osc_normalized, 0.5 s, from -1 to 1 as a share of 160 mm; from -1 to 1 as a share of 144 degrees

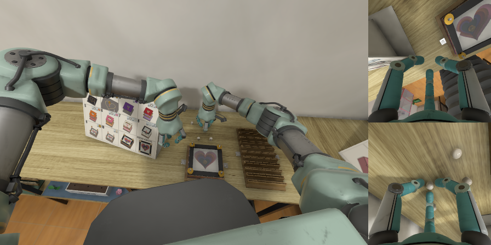R 592 -218 20, 0 0 -100, -25 97 0, 27, tips 0 -21 147, 19 11 146, -19 11 146. L 444 -21 155, 0 0 -100, -29 -96 0, 27, tips 0 22 147, 19 -11 147, -19 -11 146. Base. Camera 103 -15 668, 63 -11 -77, -17 -98 0

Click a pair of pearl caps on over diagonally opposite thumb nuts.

[0.000, 0.000, 0.000, 0.000, 0.000, 0.000, 0.86, 0.000, 0.050, 0.000, -0.036, -0.019, 0.001, 0.036, -0.018, 0.001, 0.000, 0.000, 0.000, 0.000, 0.000, 0.000, 0.62, 0.000, 0.000, 0.000, 0.000, 0.000, 0.000, 0.000, 0.000, 0.000, 0.000, 0.000, 0.000]
